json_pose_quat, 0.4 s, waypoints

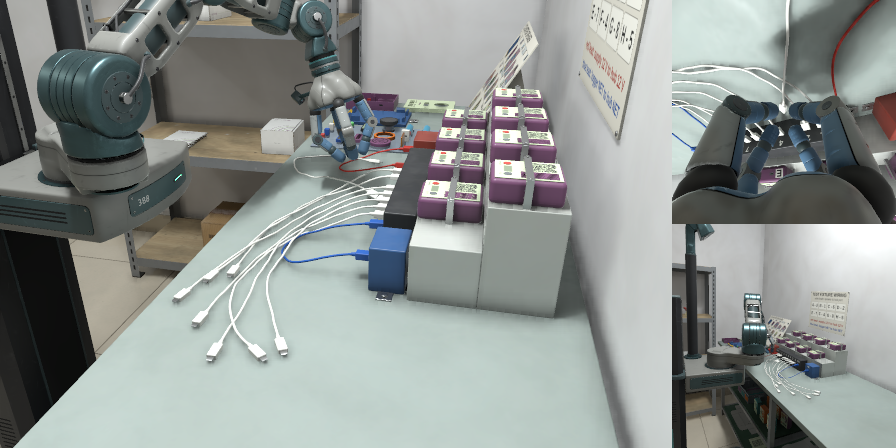R 451 303 892, 35 -14 -93, 87 42 26, 26, tips 0 -23 157, 22 0 158, 0 23 157, -22 0 157. Base. Camera 743 -795 1276, -26 86 -44, 96 28 -1
{"arm": {"position": [0.451, 0.303, 0.892], "rotation": [0.187, 0.538, 0.821, 0.038], "gripper": 0.026, "thumb": [0.000, -0.023, 0.157], "index": [0.022, 0.000, 0.158], "middle": [0.000, 0.023, 0.157], "ring": [-0.022, 0.000, 0.157]}, "base": [0.000, 0.000, 0.000]}

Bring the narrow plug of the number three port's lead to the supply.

{"arm": {"position": [0.402, 0.326, 0.854], "rotation": [0.211, 0.552, 0.806, 0.039], "gripper": 0.034, "thumb": [0.000, -0.027, 0.157], "index": [0.026, 0.000, 0.158], "middle": [0.000, 0.026, 0.157], "ring": [-0.026, 0.000, 0.157]}, "base": [0.000, 0.000, 0.001]}
